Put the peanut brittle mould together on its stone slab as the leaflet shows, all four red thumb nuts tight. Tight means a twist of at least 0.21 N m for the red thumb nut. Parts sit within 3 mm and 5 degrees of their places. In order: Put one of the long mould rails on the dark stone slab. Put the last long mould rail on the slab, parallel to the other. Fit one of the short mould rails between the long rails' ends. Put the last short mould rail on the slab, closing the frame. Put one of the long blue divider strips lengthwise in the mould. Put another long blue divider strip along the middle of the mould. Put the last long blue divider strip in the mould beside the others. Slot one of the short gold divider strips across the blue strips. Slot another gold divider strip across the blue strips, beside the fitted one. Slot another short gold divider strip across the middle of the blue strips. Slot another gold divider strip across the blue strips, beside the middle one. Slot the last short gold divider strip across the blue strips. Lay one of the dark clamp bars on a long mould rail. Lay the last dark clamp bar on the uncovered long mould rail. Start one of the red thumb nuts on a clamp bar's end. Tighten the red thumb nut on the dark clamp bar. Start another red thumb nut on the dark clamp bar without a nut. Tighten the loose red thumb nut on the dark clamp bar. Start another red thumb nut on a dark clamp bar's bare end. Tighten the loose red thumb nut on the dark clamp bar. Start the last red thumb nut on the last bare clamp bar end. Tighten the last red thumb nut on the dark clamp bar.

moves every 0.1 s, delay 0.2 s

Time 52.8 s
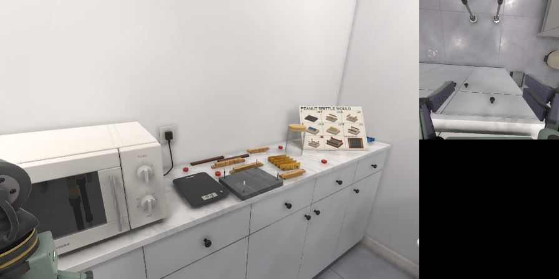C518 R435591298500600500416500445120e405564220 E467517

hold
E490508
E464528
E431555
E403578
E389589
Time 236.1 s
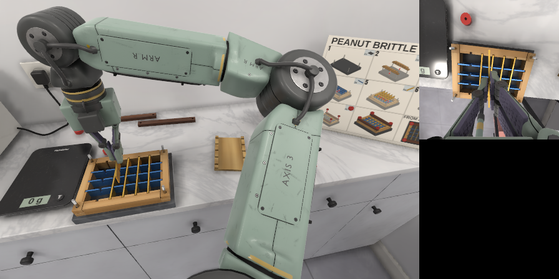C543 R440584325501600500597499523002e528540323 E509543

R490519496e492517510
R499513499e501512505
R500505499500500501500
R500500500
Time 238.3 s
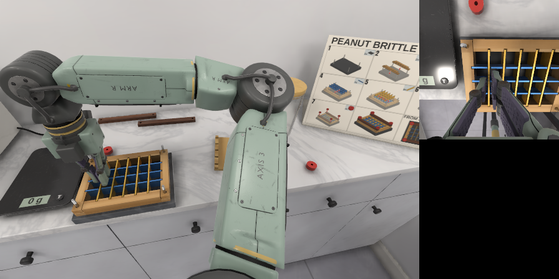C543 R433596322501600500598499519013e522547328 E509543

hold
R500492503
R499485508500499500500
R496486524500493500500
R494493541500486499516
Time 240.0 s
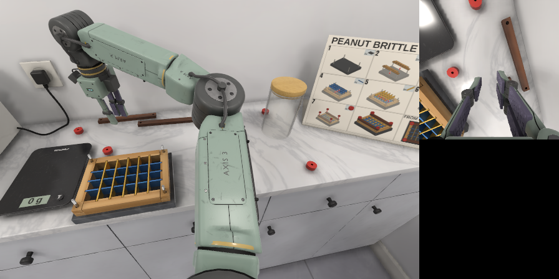C543 R425591381501599510510490599029e500555333 E509543

R495519533502488501500
R498521516502496501500
R499513506
hold
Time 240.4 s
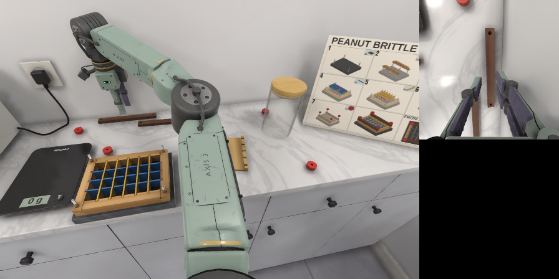C543 R423597397498599512484487598029e492559333 E509543

R500501500501500500500
hold
R500500500
R499501500
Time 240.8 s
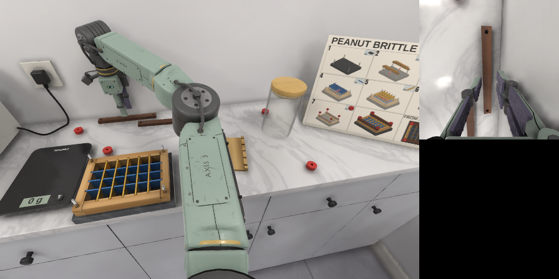C543 R423600398497599514483486598029e492560333 E509543

R500507500
R500514500
R500517500
R500515500
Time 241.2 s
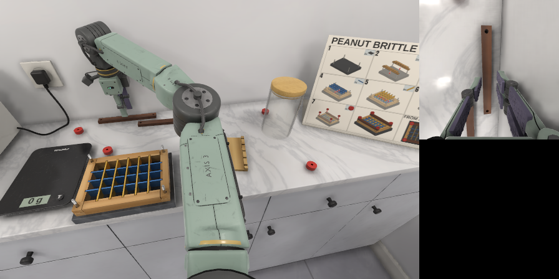C543 R423602398497599514483486598029e493561334 E509543

R500509500
hold
R500500500
R500500500500500500471
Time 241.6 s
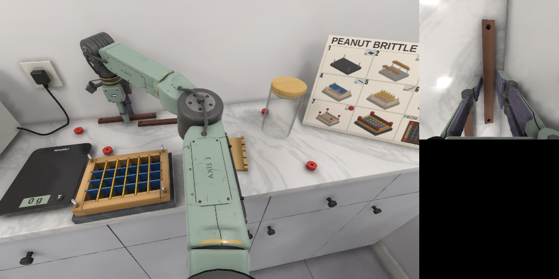C543 R423607398497599514483486598029e494563334 E509543

hold
hold
hold
hold
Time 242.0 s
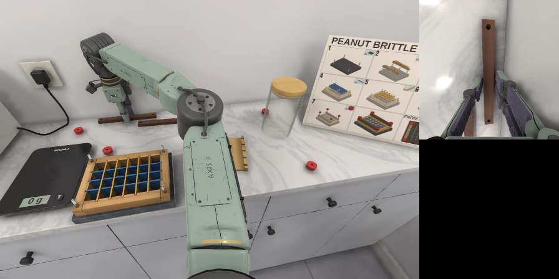C543 R423607398497599514483486598020e494563334 E509543

hold
hold
hold
R500491499
R501480498
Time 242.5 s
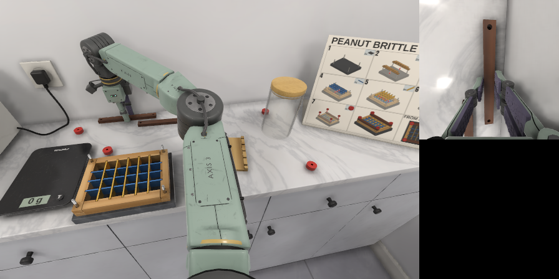C543 R423607398497599514483486598020e494563334 E509543

R503467492
R505459485
R510457474499499499500
R514463463498499499500
